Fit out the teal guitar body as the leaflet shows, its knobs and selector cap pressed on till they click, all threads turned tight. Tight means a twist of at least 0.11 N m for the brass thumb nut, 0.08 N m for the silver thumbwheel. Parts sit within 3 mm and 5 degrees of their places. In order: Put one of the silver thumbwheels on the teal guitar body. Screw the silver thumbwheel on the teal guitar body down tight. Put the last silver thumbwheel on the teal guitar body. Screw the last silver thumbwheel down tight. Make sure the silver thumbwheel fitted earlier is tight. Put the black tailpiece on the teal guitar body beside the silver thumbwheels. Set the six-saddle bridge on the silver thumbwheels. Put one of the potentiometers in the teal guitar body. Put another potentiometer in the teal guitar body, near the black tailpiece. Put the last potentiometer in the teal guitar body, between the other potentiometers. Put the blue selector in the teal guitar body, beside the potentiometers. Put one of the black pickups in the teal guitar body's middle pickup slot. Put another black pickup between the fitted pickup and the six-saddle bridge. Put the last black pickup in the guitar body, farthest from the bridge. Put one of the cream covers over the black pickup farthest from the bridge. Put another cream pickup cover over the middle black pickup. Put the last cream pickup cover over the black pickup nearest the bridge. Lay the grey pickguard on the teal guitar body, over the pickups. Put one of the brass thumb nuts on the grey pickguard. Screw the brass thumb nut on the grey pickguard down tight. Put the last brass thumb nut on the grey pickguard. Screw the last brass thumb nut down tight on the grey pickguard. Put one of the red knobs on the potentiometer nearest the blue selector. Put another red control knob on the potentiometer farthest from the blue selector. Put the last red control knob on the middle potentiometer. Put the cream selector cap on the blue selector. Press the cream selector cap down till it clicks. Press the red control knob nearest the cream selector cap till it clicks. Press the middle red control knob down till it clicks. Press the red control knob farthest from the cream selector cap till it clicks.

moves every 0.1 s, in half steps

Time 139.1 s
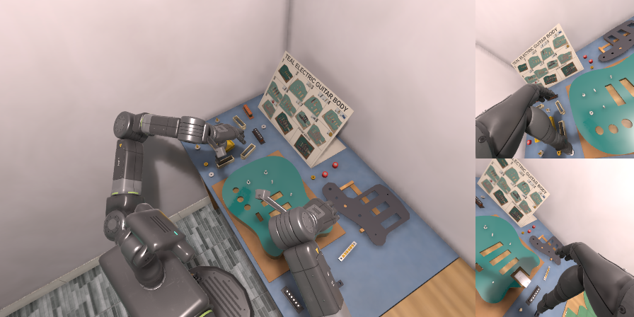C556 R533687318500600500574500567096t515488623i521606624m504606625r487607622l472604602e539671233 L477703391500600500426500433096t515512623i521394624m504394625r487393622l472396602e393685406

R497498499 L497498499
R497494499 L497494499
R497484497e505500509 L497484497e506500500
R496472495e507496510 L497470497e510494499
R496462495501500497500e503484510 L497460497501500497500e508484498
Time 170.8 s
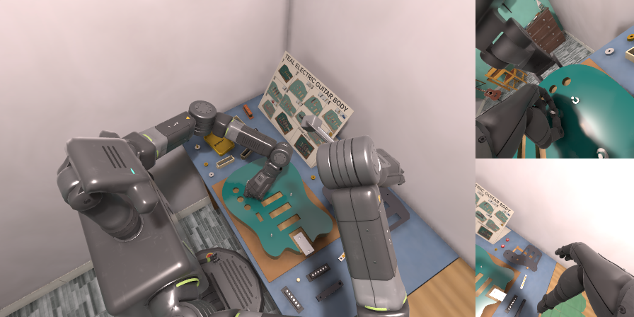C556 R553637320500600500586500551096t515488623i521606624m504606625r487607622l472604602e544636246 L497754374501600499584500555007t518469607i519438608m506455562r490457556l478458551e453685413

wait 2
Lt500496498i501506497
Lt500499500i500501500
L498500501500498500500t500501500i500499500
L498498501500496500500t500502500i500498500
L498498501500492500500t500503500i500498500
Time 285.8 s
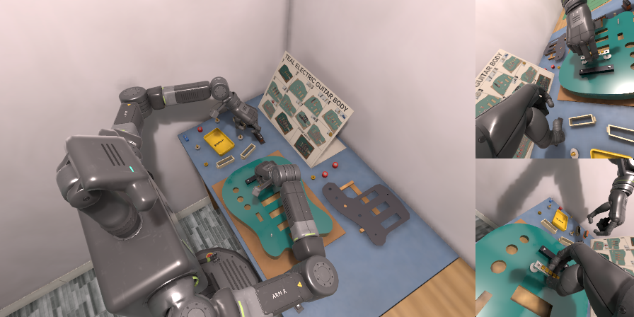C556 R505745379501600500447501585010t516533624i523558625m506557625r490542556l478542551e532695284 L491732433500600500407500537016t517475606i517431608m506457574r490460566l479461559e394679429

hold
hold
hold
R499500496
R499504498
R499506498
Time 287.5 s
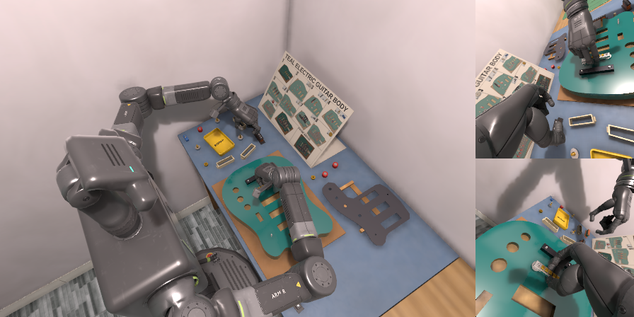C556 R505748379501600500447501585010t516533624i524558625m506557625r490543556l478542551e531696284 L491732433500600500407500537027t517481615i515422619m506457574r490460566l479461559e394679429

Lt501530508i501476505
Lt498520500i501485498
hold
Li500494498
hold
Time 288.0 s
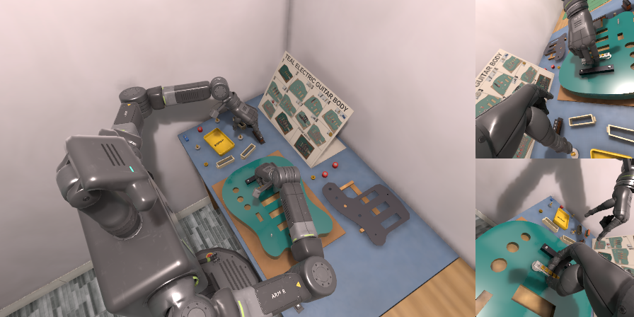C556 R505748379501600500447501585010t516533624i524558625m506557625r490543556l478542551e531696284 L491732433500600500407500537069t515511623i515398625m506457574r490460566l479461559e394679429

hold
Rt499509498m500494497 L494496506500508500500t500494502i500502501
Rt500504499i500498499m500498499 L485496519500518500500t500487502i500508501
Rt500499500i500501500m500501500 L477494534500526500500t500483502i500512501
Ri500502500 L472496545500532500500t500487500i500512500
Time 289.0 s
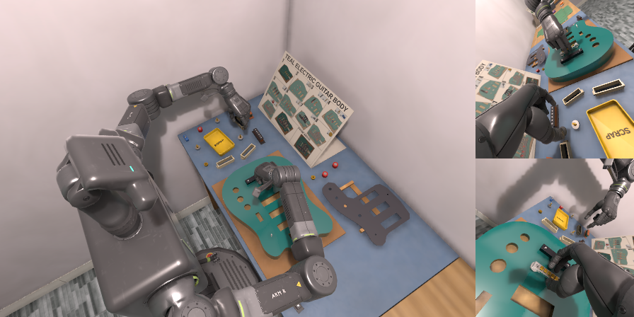C556 R505746380501600500447501585021t515528624i524564625m506563626r490543557l478542551e531696284 L481739449500600500428500569028t515483625i515423626m506457574r490460566l479461559e401683429

R501474491r500499504l500498504 L495554504t500492500i500512500
R510458478r500498506l501498504e519476488 L498544501t500491500i500511500
R518448463i499501500l500499504 L499528498502500499500t500490500i500506500
R532450435r500498503l501500504 L499512496t500496500i500504500
R541458411r500500502 Lt500498500
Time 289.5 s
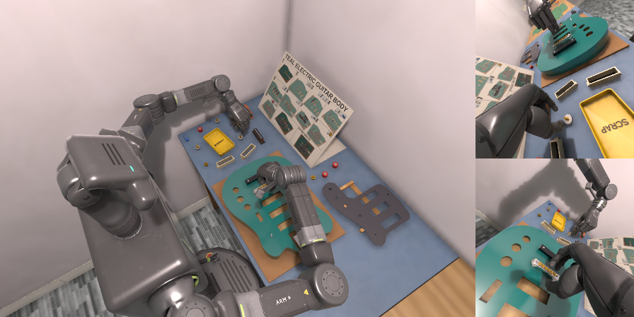C556 R509736372501600500447501585026t515526624i524567625m506567626r490540564l478539558e537691276 L481749450500600500429500570010t515471625i515436626m507457574r490460566l479461559e404687427

R551466398 Lt500494498i501508498m500500499r500500499
R553474391l500500501 Lt500498500i500501500m499500500r500499500
R557482388r500500501e512480393
R556486386e505476389
R556490386
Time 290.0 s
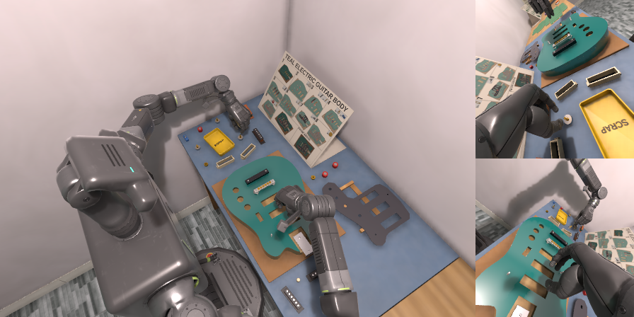C556 R522730346501600500447501585026t515526624i523567625m506567626r490541566l479539559e541686247 L481749450500600500429500570006t515469624i516439625m506457574r490459566l479461559e404687427

R555494388
R557496388 Lr500501500
R555498388
R553500391 Lm501500500
R550502400499500503500
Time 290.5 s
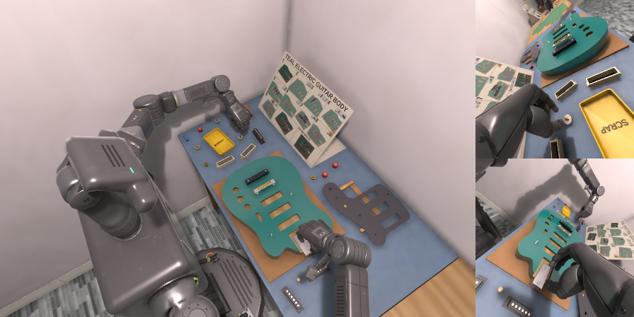C556 R537729316501600500447501585026t515526624i523567625m506567626r490540566l479539559e535680220 L481749450500600500429500570007t515470625i516438626m506457574r490460566l479461559e404687427

R543504417
R533508433e480480458
R521512455e488486475
R512512473
R503508489
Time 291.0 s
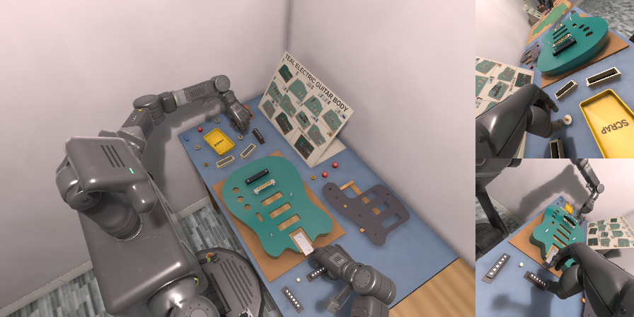C556 R546732298500600500447500585026t515526624i523567625m506567626r490540566l479539559e530676210 L481749450500600500429500570007t515470625i516438626m507457574r490460566l479461559e404687427

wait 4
R500498500
hold
hold
hold
L497508499
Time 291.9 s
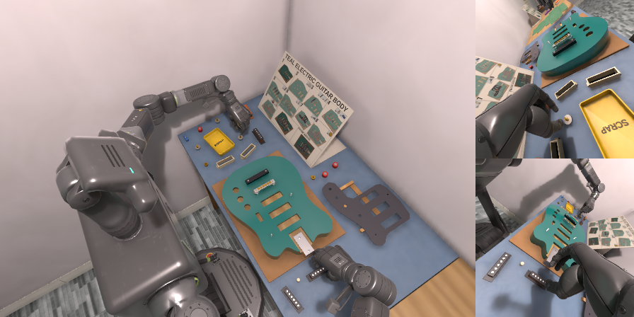C556 R547732298500600499447500585026t515526624i523567625m506567626r490540566l479539559e530676210 L481749450500600500429500570007t515470625i516438626m507457574r490460566l479461559e404687427

L499520498
L499530498
L500530500500502500500
L500526500
L501522497
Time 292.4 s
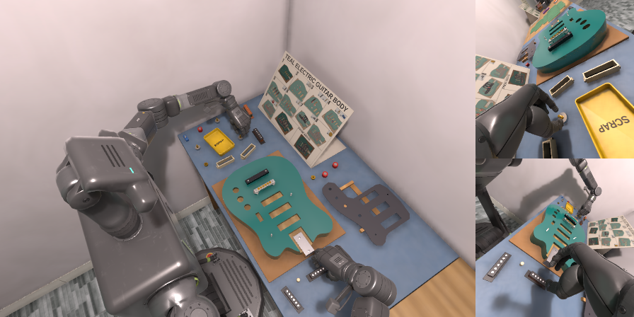C556 R547732298500600499447500585026t515526624i523567625m506567626r490540566l479539559e530676210 L481756450500600500429500571007t515470625i516438626m507457574r490460566l479461559e407690426

L499516498
L499510498
hold
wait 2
Lt500494500i501506500
hold
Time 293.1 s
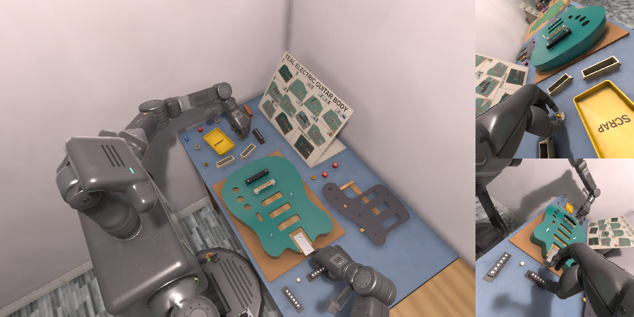C556 R547732298500600499447500585026t515526624i523567625m506567626r490540566l479539559e530676210 L481759450500600500429500571006t515469625i516439626m507457574r490460566l479461559e408691425

Lt500494500i501506500
Lt500494500i500506500
Lt500495500i500506500
Lt500497499i500504499
Lt500495498i501506498m500500499
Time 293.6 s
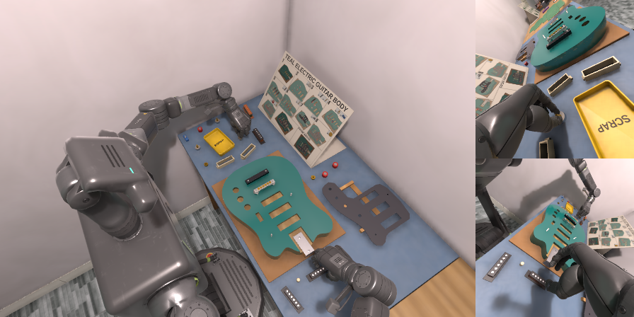C556 R547732298500600499447500585026t515526624i523567625m506567626r490540566l479539559e530676210 L481759450500600500429500571000t515463625i516445626m507457574r490460566l479461559e408691425

Lt501490496i502510496m500500497r500500497l501499498
Lt501487495i502512495
Lm500500497r500500497l501500497
L499490498i502513496m500500497r500500497l500500498
L499472496m500500497r500500497l500500498
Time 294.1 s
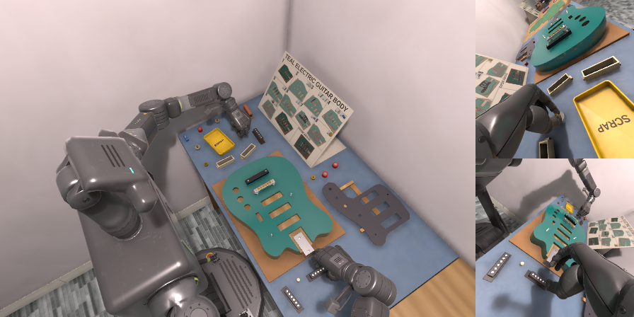C556 R547732298500600499447500585026t515526624i523567625m506567626r490540566l479539559e530676210 L481759450500600500429500571000t515461624i516445626m507456570r490460563l479461557e407691425

L500454485m500500497r500500497l500500498e476476510
L502444468e466470511
R497498499 L505440442i502513495m500500497r500499497l500499498
L506446412499500498500
L507454391t502488496m500500497l500499498
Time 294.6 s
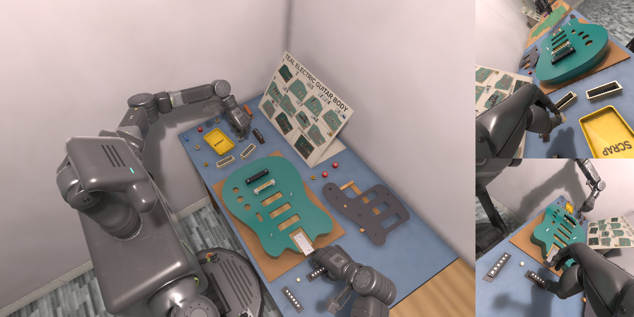C556 R547732298500600499447500585026t515526624i523567625m506567626r490540566l479539559e530676210 L482747441500600500429500571000t514462624i516446626m507456567r490460559l479460554e398685428

L508464380497500499500m500500497r500499498l500499498
L509470376
L509478371495500497500
L509482371m500499499r499499499l500499499
L509486371e508506499
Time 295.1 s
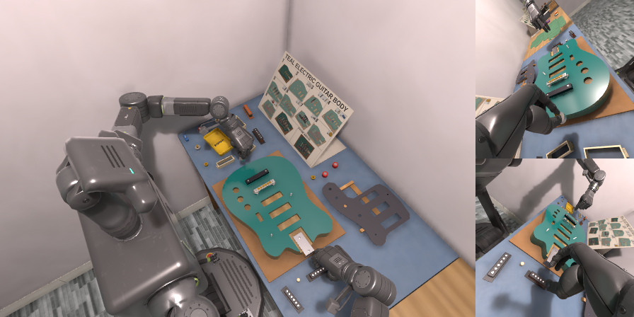C556 R547732298500600499447500585026t515526624i523567625m506567626r490540566l479539559e530676210 L484739408502600498429502571000t514462624i516446626m507456563r490459557l478459552e392683427

L510488373497500499500
L509492371497500497500
L509498377
L507504384497500499500
L506510401
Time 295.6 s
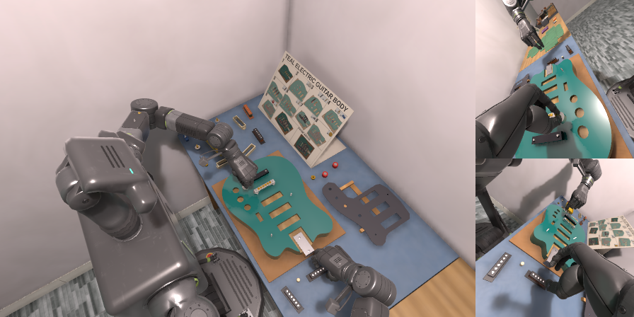C556 R547732298500600500447500585026t515526624i523567625m506567626r490540566l479539559e530676210 L487738372503600497429504571000t514462624i516446626m507455563r490458556l478458551e401691425

L506516420
L504522446497500499500
L500524475
L498520492
L497508499
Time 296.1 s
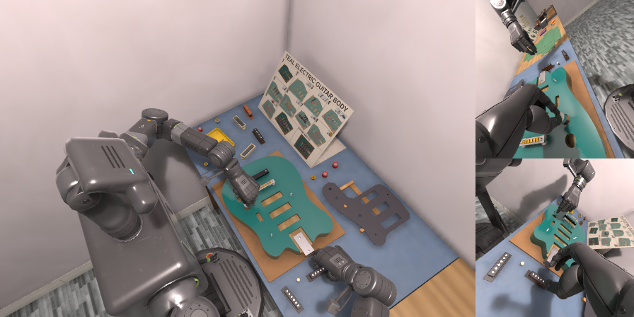C556 R547732297500600500447500585026t515526624i523567625m506567626r490540566l479539559e530676210 L488743359504600496430506571000t514462624i516446626m507455563r490458556l478458551e406699422

hold
hold
hold
Lt503488496r500499500
L499500503
L499500504
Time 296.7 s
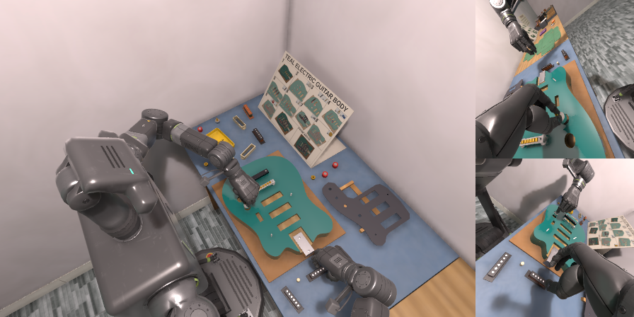C556 R547732297500600500447500585026t515526624i523567625m506567626r490540566l479539559e530676210 L488744359504600496430506571000t515462624i516446626m507455563r490457556l478458551e406699421

hold
hold
hold
L500502500
L501506502498500501500
L500508500
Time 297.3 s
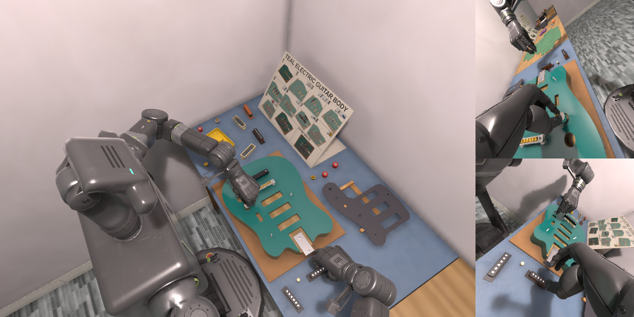C556 R547732297500600500447500585026t515526624i523567625m506567626r490540566l479539559e530676210 L489745359504600495429506571000t515462624i516446626m507455563r490457556l478458551e406699421

L498508501
L498506501
L498506501
L498506501
L500506500
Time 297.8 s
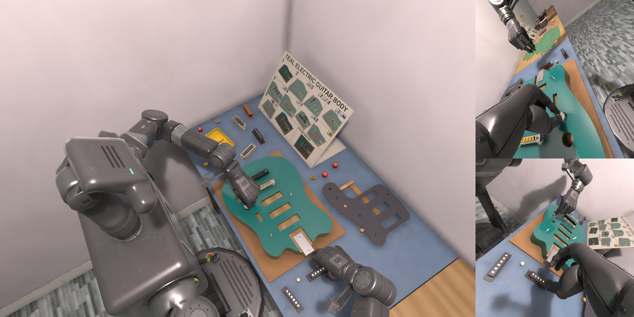C556 R547732297500600500447500585026t515526624i523567625m506567626r490540566l479539559e530676210 L488747359504600495429506571000t516462624i516446626m507455563r490457556l478458551e405699421

L500508500
L499510503
L499512504
L501508502
hold
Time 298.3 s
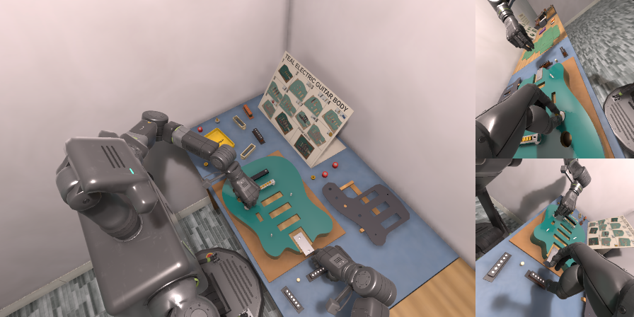C556 R547732298500600500447500585026t515526624i523567625m506567626r490540566l479539559e530676210 L489749359503600495429506571000t516462624i516446626m507455563r490457556l478458551e405700420

L497500499t500489497
hold
hold
Lt501491497i502510496
Lt501497499i501503499
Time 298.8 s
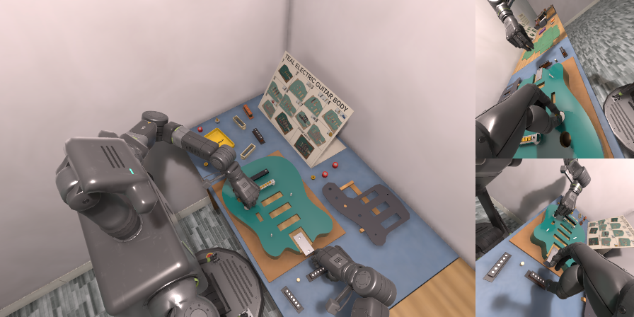C556 R547732297500600500447500585026t515526624i523567625m506567626r490540566l479539559e530676210 L489749359504600495429506571000t515462625i516446626m507455563r490457556l478458551e405700420

Lt500501500i500499500
Lt500501500i499499500
Lt500502500i499498500
Lt500502500i499498500
Lt500505500i499493500m500500502r500501501l500501501
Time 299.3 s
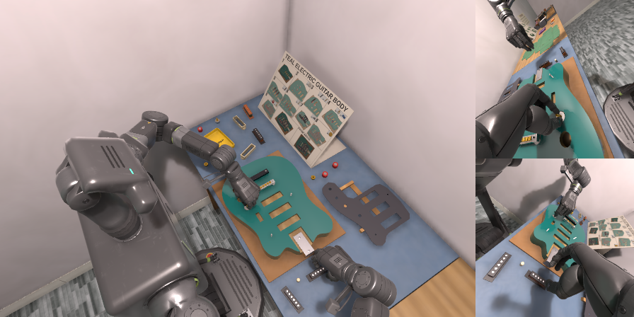C556 R547732297500600500447500585026t515526624i523567625m506567626r490540566l479539559e530676210 L489749359504600495429506571001t515465625i516444626m507455563r490457556l478458551e405700420

Lr500501504l501502504
Lt500503500m500501507l500501503
Lm500501504r500501507l501502505
Li500500499m499501507l500500503
Lm499500505r500501505l500500503
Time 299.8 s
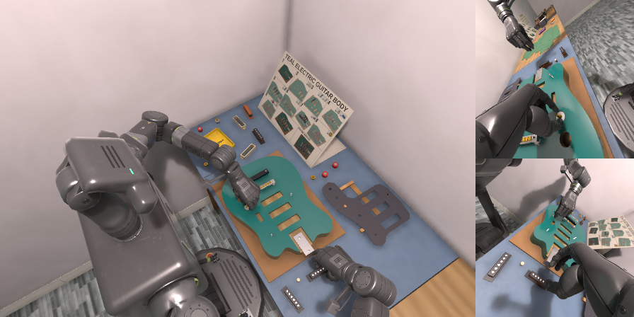C556 R547732297500600500447500585026t515526624i523567625m506567626r490540566l479539559e530676210 L489749359504600495429506571006t515469625i515438626m507457569r490459563l478460556e405700420

Lm499500505r500500502l500500502
Lm500500502r500500502
L498496501m500500502r500500501
Lm500500501l501500501
hold
L501494502l501501501
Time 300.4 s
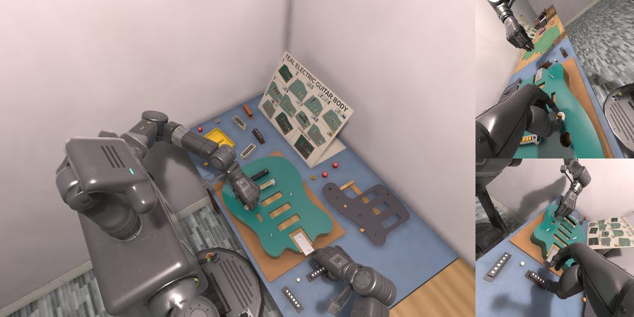C556 R547732297500600500447500585026t515526624i523567625m506567626r490540566l479539559e530676210 L488749359504600495429506571006t515469625i515438625m506457574r490460566l479460559e405700420

L501488502
L498482501
L496474501
L492458509501498502500
L486444521503496501500
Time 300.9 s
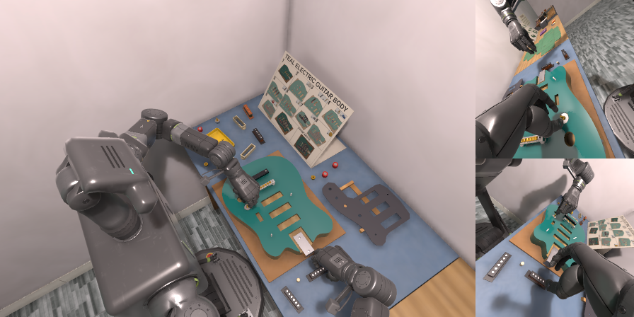C556 R547732297500600500447500585026t515526624i523567625m506567626r490540566l479539559e530676210 L488744360503600495429506571006t515469625i515438625m506457574r490460566l479461559e405698422

L472446538503492501500
L460458553505490503500
L457476556506490505500
L461492550504490505500
L474506536503494503500
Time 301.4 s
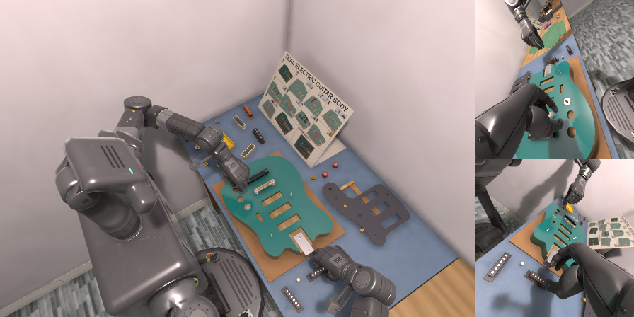C556 R546732298500600500447500585026t515526624i523567625m506567626r490540566l479539559e530676210 L479734373501600499423501564006t515469625i515438625m506457574r490460566l479461559e393686426

L486512521
L494510508501498502500
hold
L500498500500500500500
hold
L500498500
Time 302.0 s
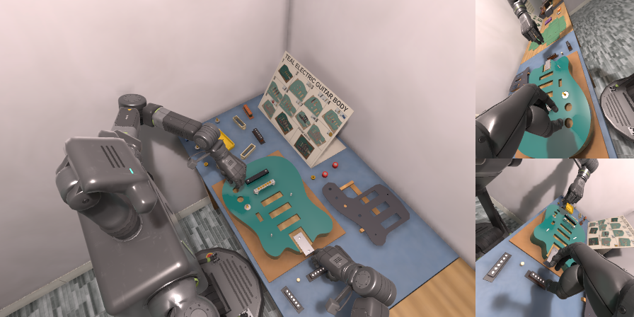C556 R547732298500600500447500585026t515526624i523567625m506567626r490540566l479539559e530676210 L477736375500600500422500563006t515469625i515438625m506457574r490460566l479461559e390684426

hold
hold
L499500498
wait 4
Le496524489
Le491544480
